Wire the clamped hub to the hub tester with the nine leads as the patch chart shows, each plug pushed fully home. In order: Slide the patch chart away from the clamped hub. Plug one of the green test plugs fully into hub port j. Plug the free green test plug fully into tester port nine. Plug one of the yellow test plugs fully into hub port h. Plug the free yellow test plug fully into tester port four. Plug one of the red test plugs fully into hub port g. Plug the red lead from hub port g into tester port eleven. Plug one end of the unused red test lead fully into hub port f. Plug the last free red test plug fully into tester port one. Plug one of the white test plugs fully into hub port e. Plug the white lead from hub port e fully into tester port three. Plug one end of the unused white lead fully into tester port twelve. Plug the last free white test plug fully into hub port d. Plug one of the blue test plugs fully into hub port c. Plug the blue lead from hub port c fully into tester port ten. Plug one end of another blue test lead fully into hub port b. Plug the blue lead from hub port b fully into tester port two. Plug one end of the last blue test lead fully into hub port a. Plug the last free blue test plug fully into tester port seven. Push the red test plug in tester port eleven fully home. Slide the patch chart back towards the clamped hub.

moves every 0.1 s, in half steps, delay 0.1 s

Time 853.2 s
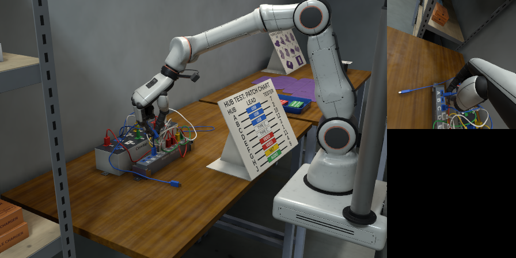C521 R463623585501599513406505468000t514548676i525572675m509564589r486561579l469559572e587531559

R476406518514546507500
R476408518516548506500t507514497
R480422518518548505500
R486436519521550503500
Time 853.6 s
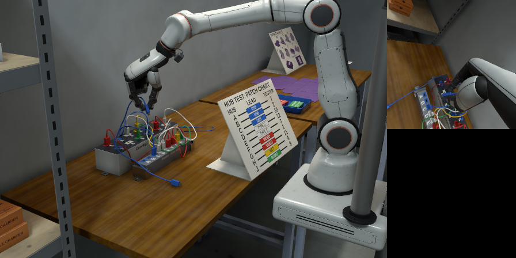C521 R457603589503598521400502503000t514548676i525572675m509564589r486561579l469559572e589530556

R490456518522552500500
R494498516525554498500
R497542514528556496500
R502588506529550493500
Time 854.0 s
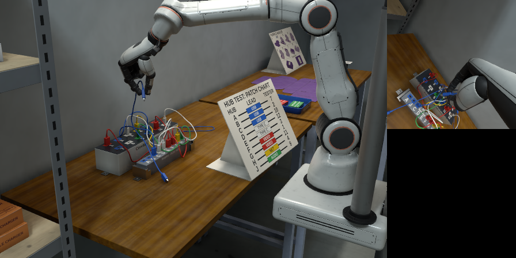C521 R456598593513594532409498542000t514548676i525572675m509564589r486561579l469559572e580532554

R506620501528544491500
R509638496527538490500
R510640493524532489500
R512626492519524490500
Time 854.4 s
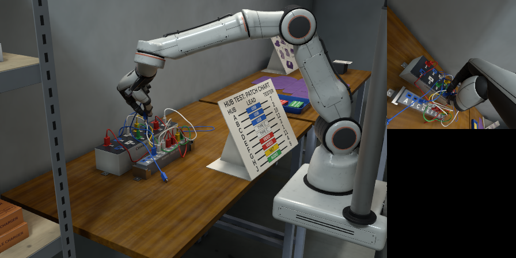C521 R457622593529586541427492568000t514548676i525572675m509564589r486561579l469559572e563541550

R511606495513516491500
R509574499507508496500
R506548498502502496500
R504520499
